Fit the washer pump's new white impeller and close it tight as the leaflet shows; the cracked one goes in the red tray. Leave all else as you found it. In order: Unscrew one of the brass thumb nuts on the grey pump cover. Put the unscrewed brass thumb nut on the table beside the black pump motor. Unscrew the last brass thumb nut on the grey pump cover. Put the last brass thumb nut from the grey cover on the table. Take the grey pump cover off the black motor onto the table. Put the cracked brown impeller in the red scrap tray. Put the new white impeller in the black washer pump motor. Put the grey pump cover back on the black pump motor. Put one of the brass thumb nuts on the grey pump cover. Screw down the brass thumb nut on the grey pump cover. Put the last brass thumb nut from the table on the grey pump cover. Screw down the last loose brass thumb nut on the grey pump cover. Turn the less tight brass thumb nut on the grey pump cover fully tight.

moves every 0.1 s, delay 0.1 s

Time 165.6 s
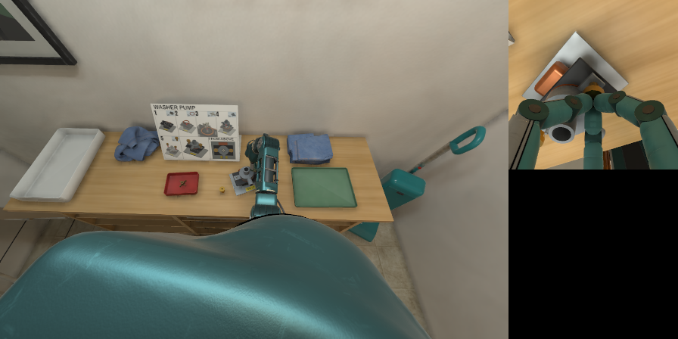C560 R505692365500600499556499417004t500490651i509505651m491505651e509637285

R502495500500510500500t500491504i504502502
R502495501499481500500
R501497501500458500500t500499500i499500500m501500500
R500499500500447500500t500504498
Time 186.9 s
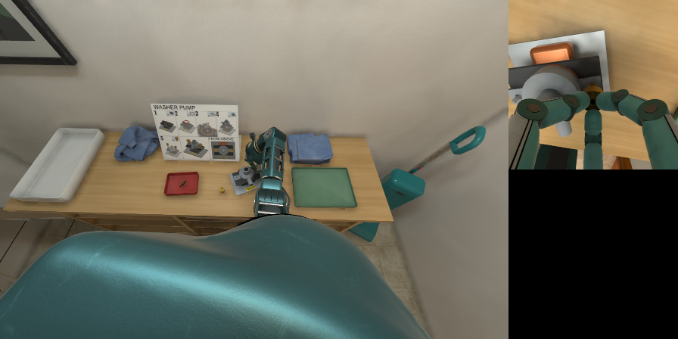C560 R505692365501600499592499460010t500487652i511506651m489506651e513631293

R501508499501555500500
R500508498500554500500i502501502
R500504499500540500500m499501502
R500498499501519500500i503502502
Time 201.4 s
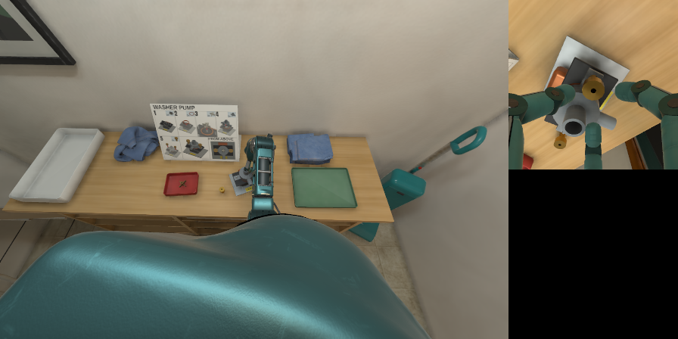C560 R503687363500600499536499407048t500470652i530517653m472516653e508638282

R483496493500480500500i498499500
R481498492500480500500
R480499490499481501500
R480500489499481501500
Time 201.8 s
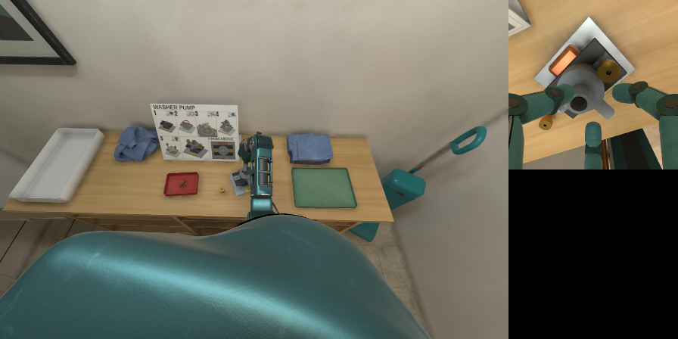C560 R498685361501600500559500419045t500469653i527516653m473515652e507638281

R480501489500481500500
R480502490500481500500
R481503491499481501500
R482504491499481501500
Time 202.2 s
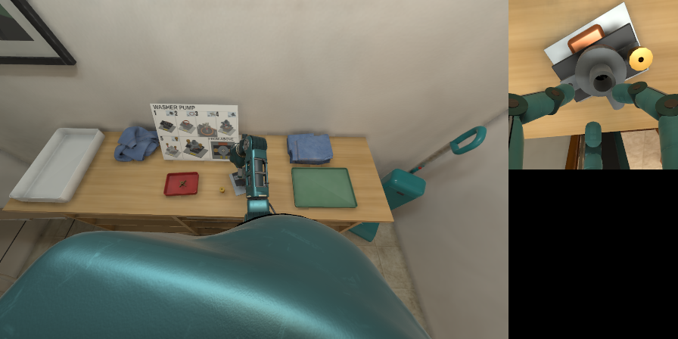C560 R488685356501600500581499441045t500469653i527515653m473515652e505638280

R483504492500481500500
R484505492500480500500
R485507492500480500500
R485508493500481500500
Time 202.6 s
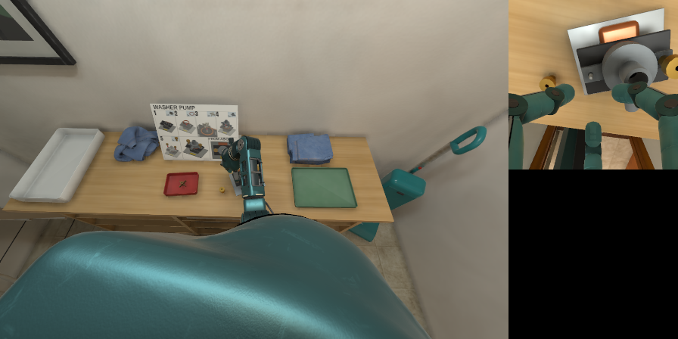C560 R481687353501600500593499464045t500469653i527515653m473515652e503638281

R484510493499481501500
R484511492499481501500
R484512492500481500500
R485512492500481500500
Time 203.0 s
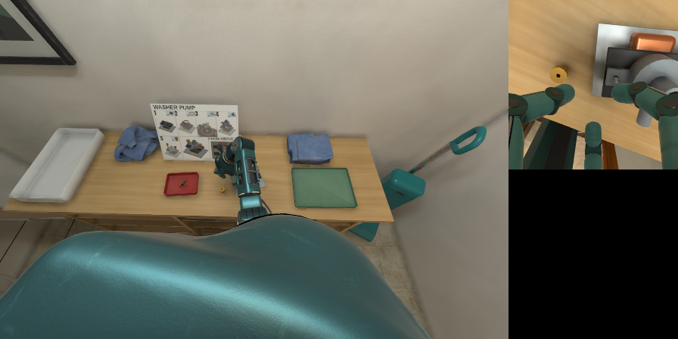C560 R474691349500600500600500496045t500469653i527515653m473515652e501637283

R486512493500481500500
R487511493500481500500
R487511493499481500500
R487511494499481501500
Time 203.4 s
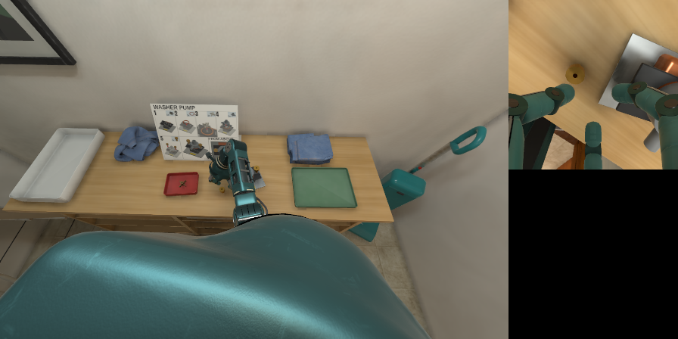C560 R468696346501600500597499524045t500469653i527515653m473515652e498635286

R488511494500482501500
R491509495500486500500
R495504498
hold
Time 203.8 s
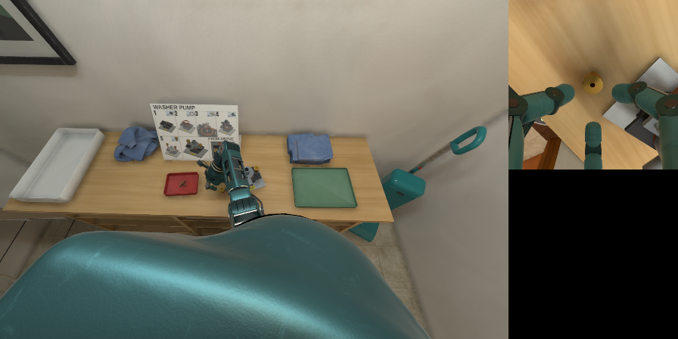C560 R463701343500600500588500548045t500469653i527515653m473515652e495633289

hold
R501500500
hold
R500502500
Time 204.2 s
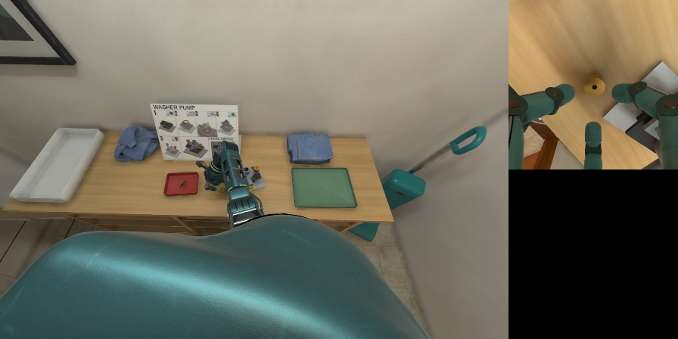C560 R462701343500600500587500549045t500469653i527515653m473515652e494632289

R500509501
R500517502
R501521501
R501522501
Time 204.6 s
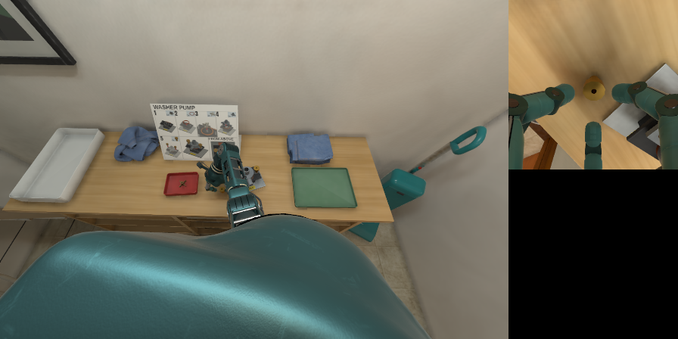C560 R462705344500600500587500549045t500469653i527515653m473515652e494631291

R500518500
R500512500
hold
R500501500
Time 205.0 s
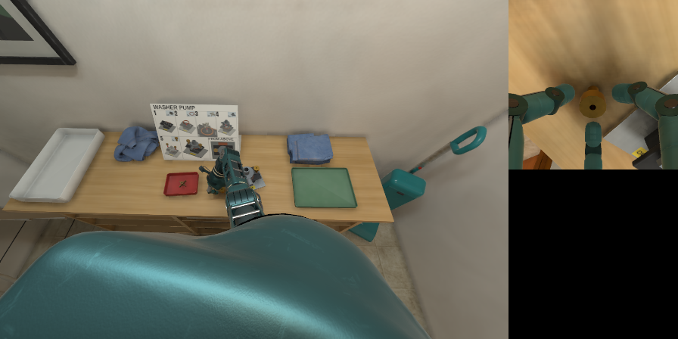C560 R462713344501600499587500549045t500469653i527515653m473515652e493629294

hold
hold
Rt500506500i495497500m505497500
Rt500512500i490494500m510494500
Rt500513500i489494500m510494500
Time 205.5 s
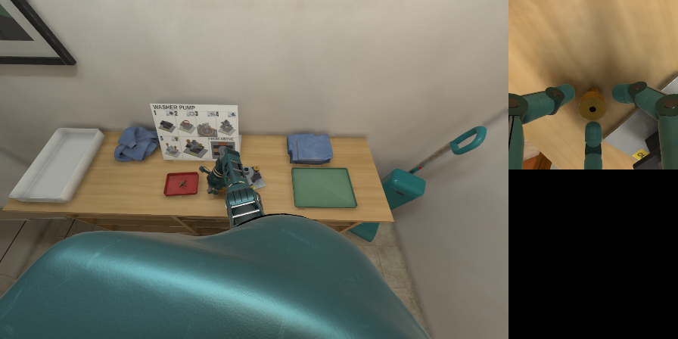C560 R462713344500600500587500549043t500471653i526515653m474515652e493629294

Rt500502499i497498499m503498499
Rt500505497i492496496m507496496
Rt500510494i486492491m513493492
Rt500512495i485491492m514492493
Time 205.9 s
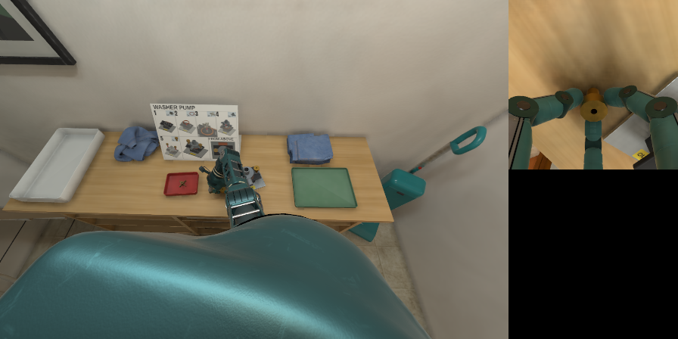C560 R462713344500600500587500549025t500479652i518510652m482510652e493629294

Rt500508496i489494494m510494495
R500496500t500508497
R500491500
R500487500i489494495
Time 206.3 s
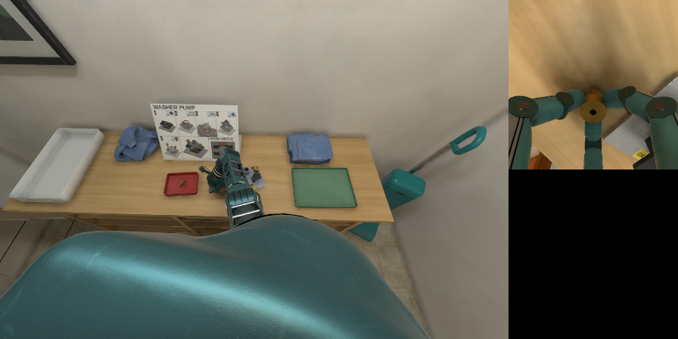C560 R462713344500600500587500549022t500481651i517510651m483510651e493629294

R500484500
R500487499t500509496m511494495
Rt500510495i487492493m513493494
R500498500t500512495i485491492m515492493
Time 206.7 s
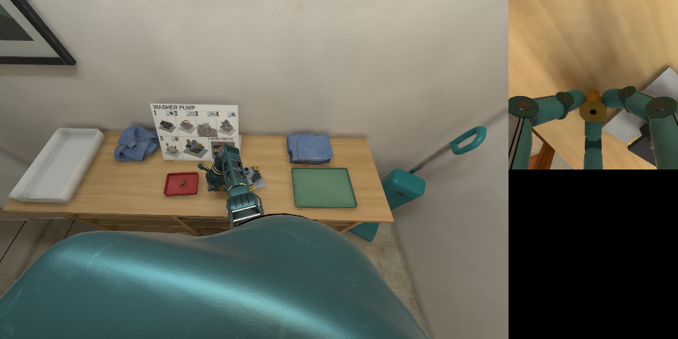C560 R462707344500600500587500549022t500481651i517510651m483510651e494631291

Rt500512494i484491491m515491492
hold
R502496501500499500500t500512494
R507489504500498500500
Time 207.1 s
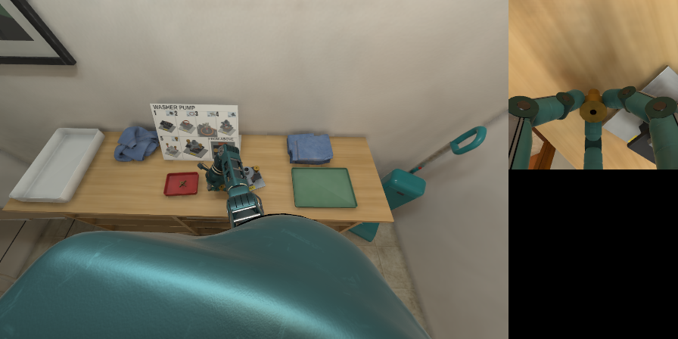C560 R462706344500600500587500549022t500481651i517510651m483510651e494631291

R512481507500497500500
R515475510500496500500
R519471512500495500500
R522469514500494500500
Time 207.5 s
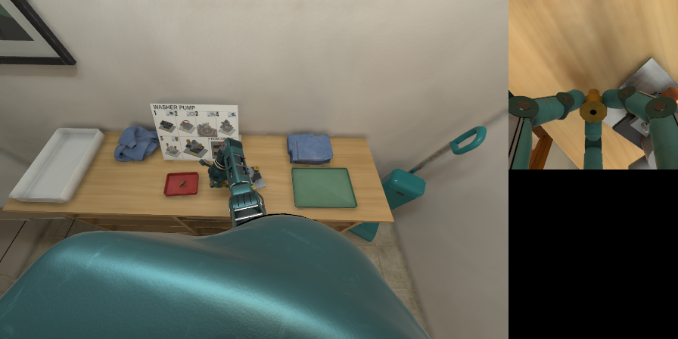C560 R467699346500600500585500552022t500481651i517510651m483510651e496630292

R524473515500494500500
R524481515500494500500
R520491512500495500500
R513501508500496500500
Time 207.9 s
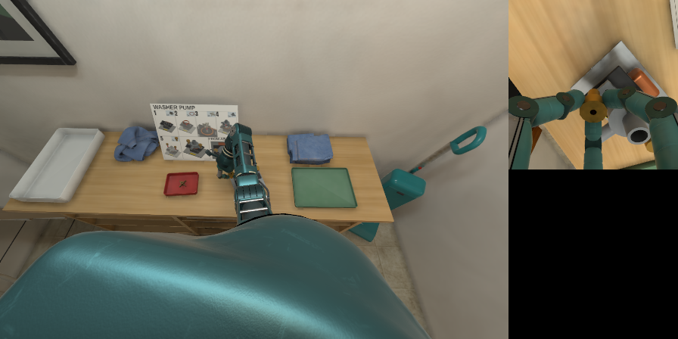C560 R475689352500600500581500559022t500481651i517510651m483510651e499627298

R507505504
R502502501500499499500
R500500500
hold
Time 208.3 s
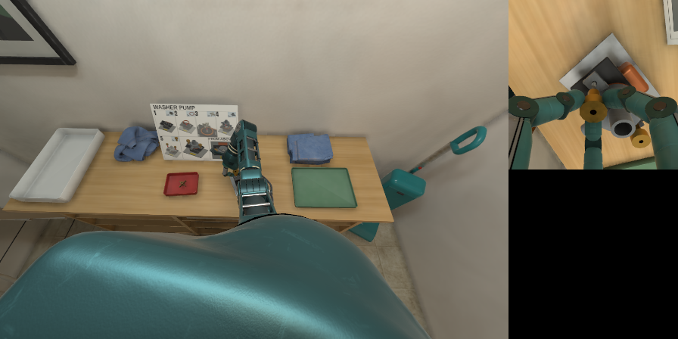C560 R480689355500600500578500563022t500481651i517510651m483510651e501625300

hold
R500504500
R500507500
R500508500
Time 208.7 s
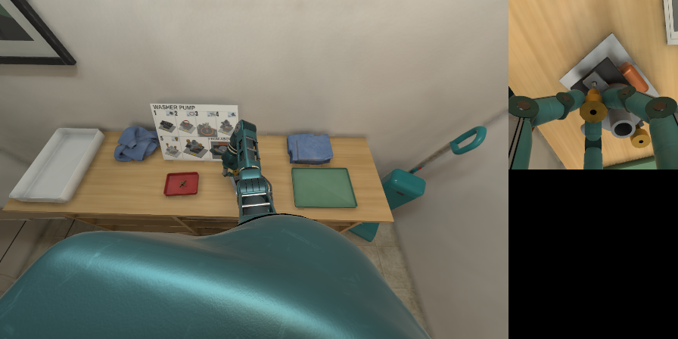C560 R480690355500600500578500563022t500481651i517510651m483510651e501625301

R501508500
R501507500
R500506500500500501500
R500505500
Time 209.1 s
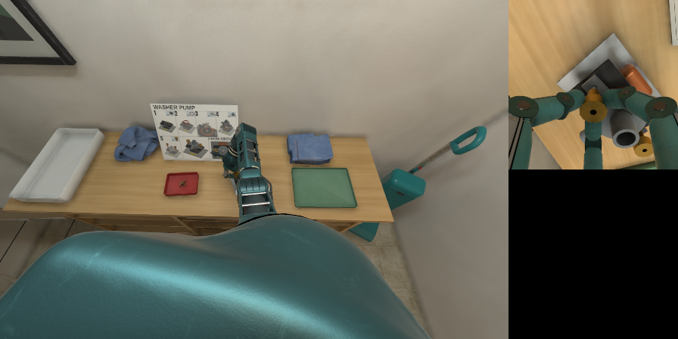C560 R481693355500600500578500563022t500481651i517510651m483510651e501624301

R500505500
R500505500
R500504500500503500500
R500503500500522500500
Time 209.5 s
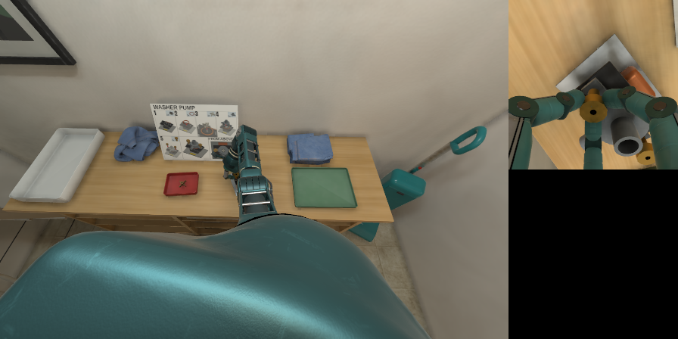C560 R480696355500600500578500563022t500481651i517510651m483510651e501623302

R501502500500543500500
R501501499500554500500
R501501499500553500500
R500501499500534501500
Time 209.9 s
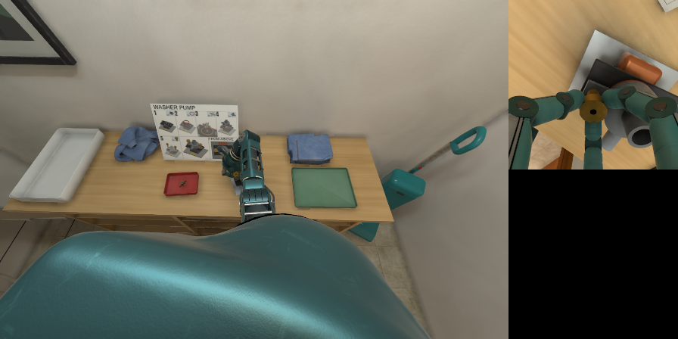C560 R480696355500600500599500517022t500481651i517510651m484509651e503631293

hold
R501501499500503500500
hold
hold
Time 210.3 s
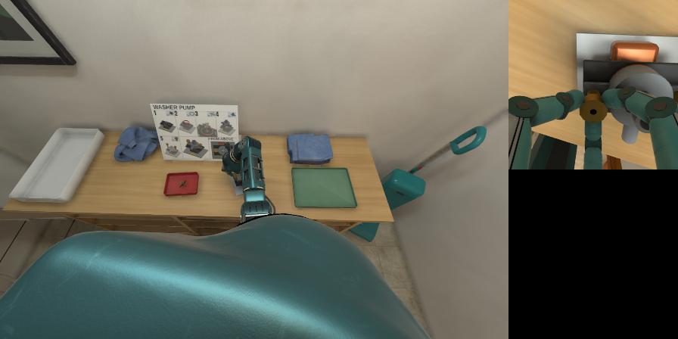C560 R480696355499600500599501487022t500481651i517510651m484509651e503635287

Rt500509496i488493494m512494494
Rt500503498i496498498m504498498
Rt500499500i501500500m499500500
R500501500t500499500m499501500
Rt500499500i501501500m498501500
R500501500t500498500i502501500m498501500
Rt500497500i503502500m497502500
Rt500497500i503502500
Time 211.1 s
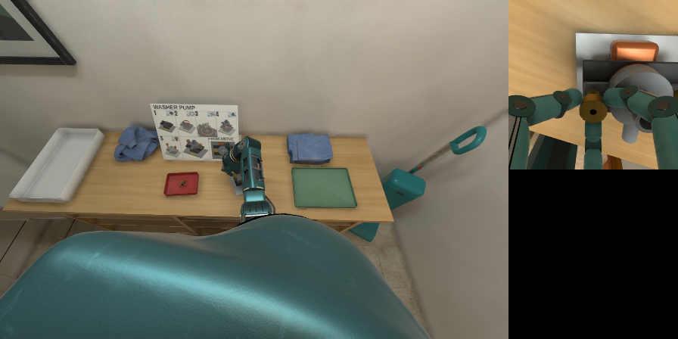C560 R480696355500600500599500486027t500478651i519511651m481511651e503635287

Ri503502500
Ri503502501
R500499500
R500495500t500501500
R500490500i502501501
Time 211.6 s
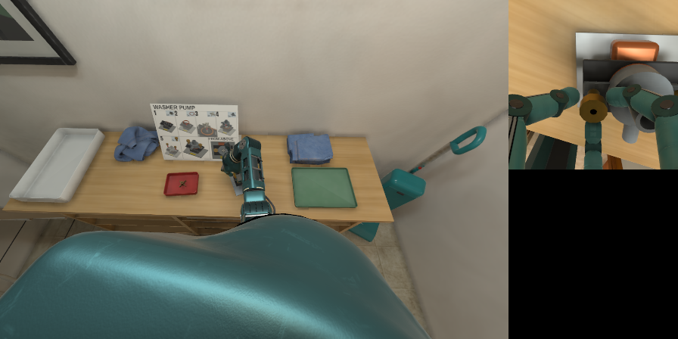C560 R480696355500600500599500486032t500475651i521512651m479512651e503635287

R500483501t500499500
R501480500t500498501m498501501
R501486500t500497501
Rm498501501
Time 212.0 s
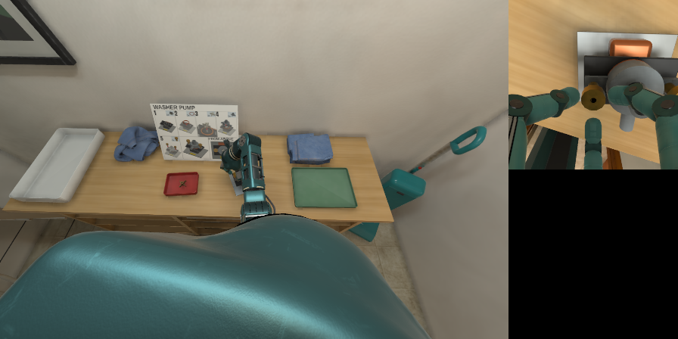C560 R480690355500600500599500486034t500475651i523513652m479512651e503635287

Rm498501501
hold
R499500500500497500500t500502500i499499500m502499500
R499500500500482500500t500508500i494497500m507496500
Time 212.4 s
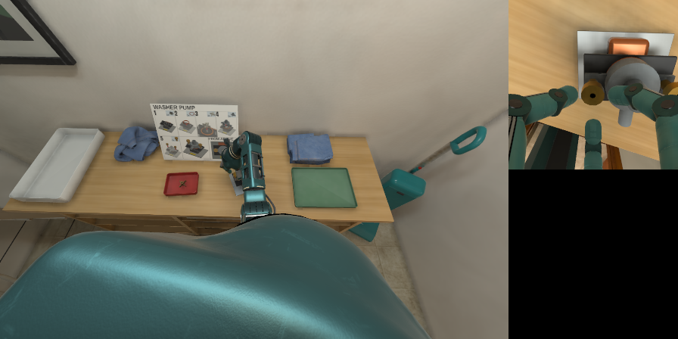C560 R481689355500600500599500487037t500473652i523513652m477513652e503635287

R500500500500466500500t500511500i491495500m510494500
R501500501500459500500t500511500i491495500m510494500
R500500501500461500500t500502499i497499499m503498498
R499502501500475500500t500507497i491495496m509495495
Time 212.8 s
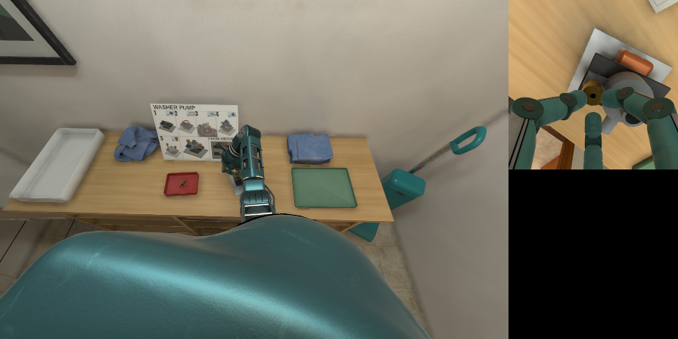C560 R481689355500600500594500534016t500485652i515509652m486508653e503630294

R499506500t500502500i497498500m502499500
R500510500t500504499i496498499m505497499
R501512500500504500500t500507497i492495496m509495496
R501509500500523500500t500499501i501501501m498501501
